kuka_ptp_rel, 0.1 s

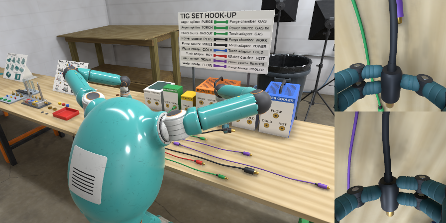R joints 112 84 -88 115 92 -81 35, 480 -297 73, 6 -11 -99, 94 35 2, 18, tips 0 -20 129, 12 16 131, -12 15 130. L joints 120 98 -101 128 92 -78 44, 403 344 70, 2 13 -99, -99 17 0, 18, tips 0 19 128, 12 -16 130, -12 -16 130. Torso joints 395. Base. Camera -609 -658 762, 74 50 -44, 53 -85 -7

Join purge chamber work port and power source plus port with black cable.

R: PTP_REL {A1 1.18, A2 -0.45, A3 -0.39, A4 0.45, A5 0.51, A6 -0.07, A7 -2.06}
R: GRIP(3.3)
L: PTP_REL {A1 0.32, A2 -0.14, A3 0.59, A4 0.06, A5 0.19, A6 -0.23, A7 -3.33}
L: GRIP(3.3)
